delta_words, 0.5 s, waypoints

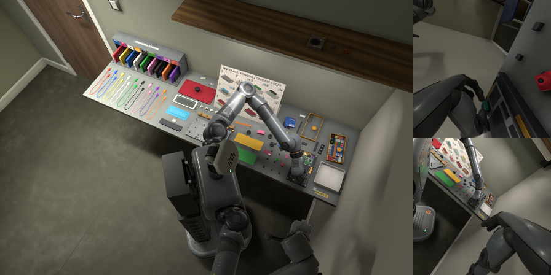R 235 1124 159, 1 97 -24, 50 21 84, 96, tips 17 -13 122, 29 106 123, 6 107 125, -18 107 121. L 403 1468 519, 57 77 -30, 34 11 93, 7, tips 17 -29 108, 25 -61 110, 6 -44 68, -13 -41 61. Base. Camera 2304, -7 88 47, 100 8 0

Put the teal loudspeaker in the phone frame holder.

R right 0t500500500i500500500r500500500 L down 5 away 1 ccw 1 tipleft 1 close 7t500497499i500503499m500500500r500500500 B500500500
